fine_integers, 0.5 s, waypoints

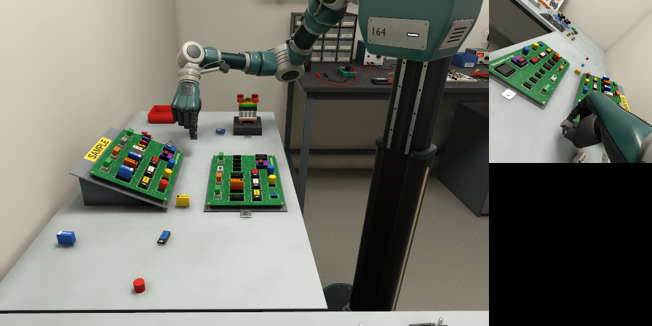R 337 -427 73, 0 0 -100, 67 74 0, 0, tips 15 37 124, 16 59 125, 7 44 65, -10 41 58, -21 41 52. Base. Camera 876 420 456, -59 -68 -44, -76 65 1
33655,-42687,7274,11349,29293,15,0,1519,3695,12394,1601,5884,12489,677,4429,6460,-1002,4052,5764,-2141,4107,5204,0,0,0

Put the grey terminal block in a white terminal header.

34714,-35398,7495,20815,23555,-23,0,1719,4995,11994,1765,4653,12030,677,4529,6260,-995,4222,5584,-2112,4118,5168,-16,-7,-1
